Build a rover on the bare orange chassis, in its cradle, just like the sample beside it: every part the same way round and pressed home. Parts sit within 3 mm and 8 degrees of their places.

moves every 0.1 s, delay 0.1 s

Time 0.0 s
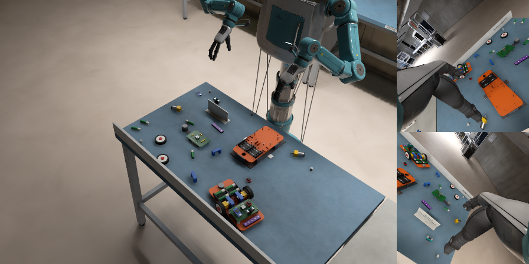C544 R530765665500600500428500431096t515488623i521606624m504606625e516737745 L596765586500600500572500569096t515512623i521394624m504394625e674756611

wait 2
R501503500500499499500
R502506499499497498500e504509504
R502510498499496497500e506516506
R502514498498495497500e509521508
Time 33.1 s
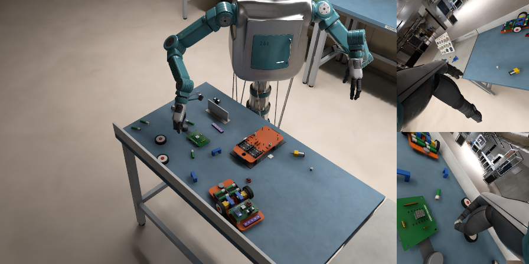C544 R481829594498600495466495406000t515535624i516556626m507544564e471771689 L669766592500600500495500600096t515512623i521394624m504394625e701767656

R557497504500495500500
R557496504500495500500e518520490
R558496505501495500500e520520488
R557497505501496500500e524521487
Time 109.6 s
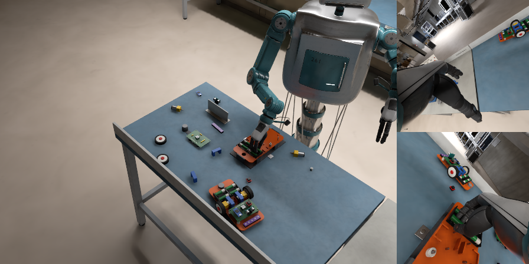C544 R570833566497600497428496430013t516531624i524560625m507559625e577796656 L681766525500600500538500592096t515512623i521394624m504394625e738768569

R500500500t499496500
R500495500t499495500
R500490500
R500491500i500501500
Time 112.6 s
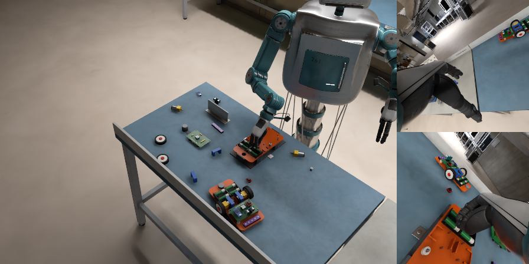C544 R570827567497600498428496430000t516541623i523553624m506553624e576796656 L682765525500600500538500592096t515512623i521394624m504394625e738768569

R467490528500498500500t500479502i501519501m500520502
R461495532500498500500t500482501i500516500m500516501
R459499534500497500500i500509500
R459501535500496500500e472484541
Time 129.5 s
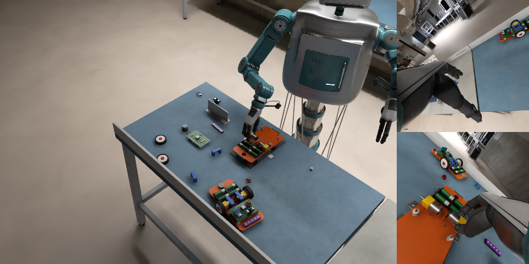C544 R566829586509599495428503430018t516532624i523564625m506564625e568795677 L681765525500600500538500592096t515512623i521394624m504394625e738768569

R499504501497498491500
R500505500
R497504500
R495503500500500501500
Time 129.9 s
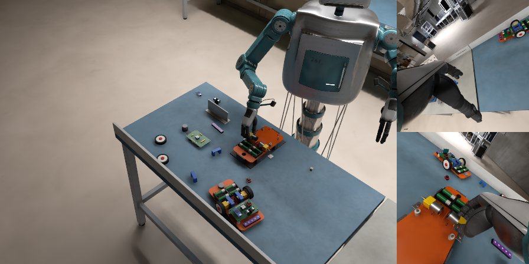C544 R565831587520598492431508429018t516532624i523564625m506564625e565793681 L681766525500600500538500592096t515512623i521394624m504394625e738768569

R498502500502500506500t502530487i498484494
R503502499503501511500
R505503499503501514500
R505503499503500514500
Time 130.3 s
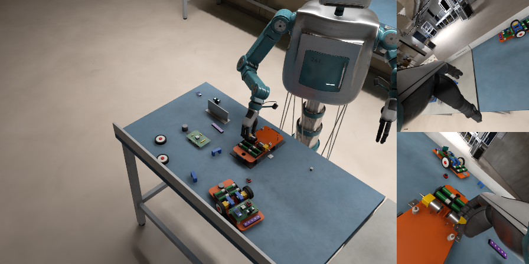C544 R565832586509599495429503429018t515532624i523564625m506564625e566794679 L681766525500600500538500592096t515512623i521394624m504394625e738768569

R504503499
R503503500500500503500
hold
hold
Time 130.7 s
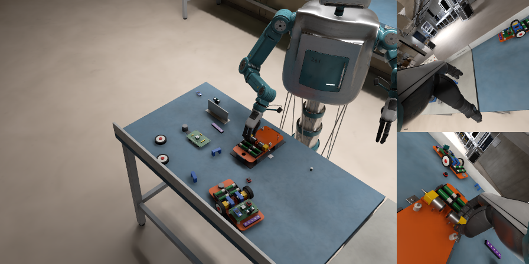C544 R566833586498600496429496429018t515532624i523564625m506564625e569795677 L681765525500600500538500592096t515512623i521394624m504394625e738768569

hold
Rt501516495i499492498m500492497
Rt501500500i500499500m500499500
Rt500499500i500501500m500501500
Rt500499500i500502500m500502500
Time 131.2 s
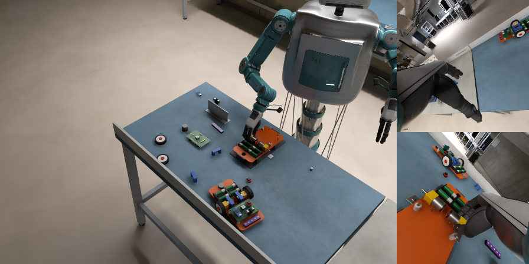C544 R566833586498600496429496429020t515530624i523565626m506565625e569795677 L681765525500600500538500592096t515512623i521394624m504394625e738768569

Rt500499500i500502500m500502500
Rt500498500i500502500m500503500
Rt500494500i500504500m500505500
Rt500495500m500506500
Ri501502500m500506501
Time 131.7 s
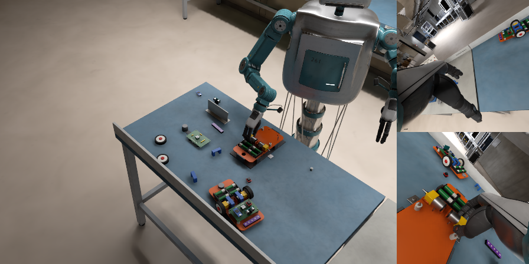C544 R566833586499600496429496429025t515528624i523568626m506567625e569795677 L681766525500600500538500592096t515512623i521394624m504394625e738768569

Ri501500500m500506501
R499498500t499496501
R499492500m501506502
R499488500t499496501
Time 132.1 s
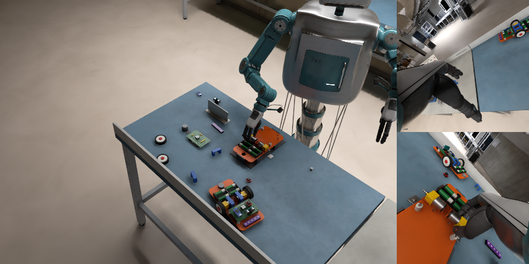C544 R566833586499600496430496429029t516526624i524570626m506570625e569795677 L682766525500600500538500592096t515512623i521394624m504394625e738768569

R500487500m500501501
R500490500t500500499m500496500
Rt500501499m500496499
Rm500497499
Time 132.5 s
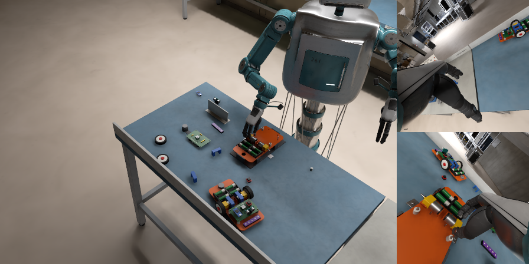C544 R566828587499600496429496429034t515523625i524570626m507573626e568795677 L681765525500600500538500592096t515512623i521394624m504394625e738768569

Rt500501500
hold
Rt500499500i500501500m500499500
Rt500492502i499510502m499492496
Rt500479502i497523502m498481479
Rt500469500i493530499m499475460
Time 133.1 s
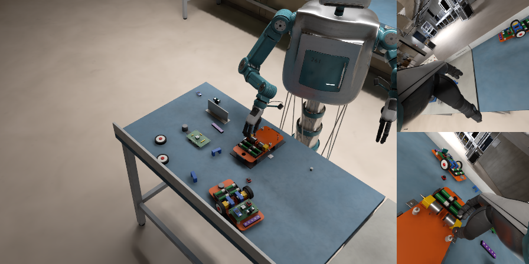C544 R566828586499600496429496429033t515522625i524572626m506568624e568795676 L681766525500600500538500592096t515512623i521394624m504394625e738768569

Rt500472497i493525496m501483458
Ri494514496m501495474
Rm501498490
Rt500497499m500499494
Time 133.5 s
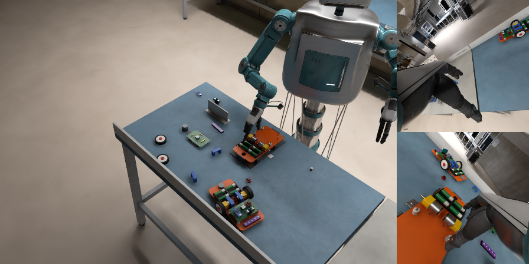C544 R566828586499600496429496429068t515491624i517603625m506544580e568795676 L681766525500600500538500592096t515512623i521394624m504394625e738768569

Rm500499496
hold
Rt500506501i500498500
R496499498501501500500t500512501i500493501
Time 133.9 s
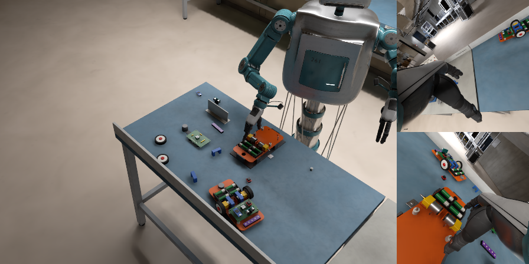C544 R566828586499600496429496429072t515488623i515605624m506543575e568795676 L681766525500600500538500592096t515512623i521394624m504394625e738768569

R489498496501502500500t500516501i500489501
R479496493500503499500t500513500i500486501
R470495490500505499500t500511500i500486500
R462493487501506500500i500494500
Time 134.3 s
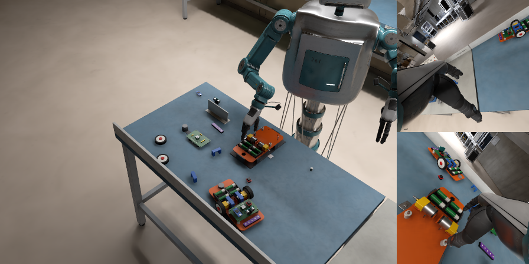C544 R561827585499600497428497431050t515503624i515594625m506543575e567794674 L681766525500600500538500592096t515512623i521394624m504394625e738768569

R457492485501507500500i500494500e484490481
R453491484501507500500t500506500i500496500m500500499
R452492484501508500500t500501500i500498500
R453497484501508500500i500499500
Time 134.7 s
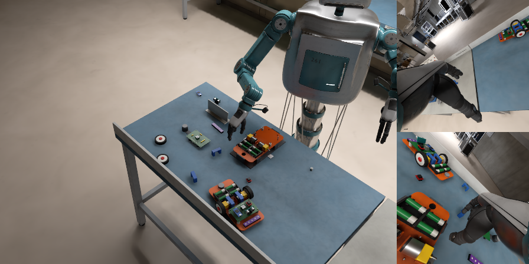C544 R543824579499600499421499438039t515510624i515584625m506543575e561790667 L681766525500600500538500592096t515512623i521394624m504394625e738768569

R456503485501507500500
R465510488500506500500
R476517492500505500500
R487517496500503500500
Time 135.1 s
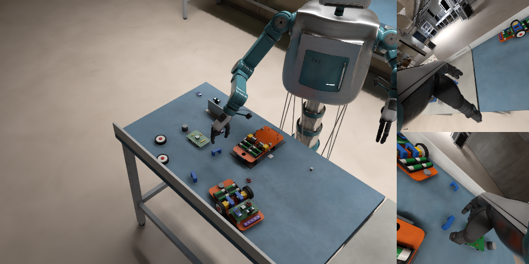C544 R525825573500600500415500447038t515510624i515583625m506543574e558786657 L681766525500600500538500592096t515512623i521394624m504394625e738768569

R495513498500502500500
R499508500
hold
hold
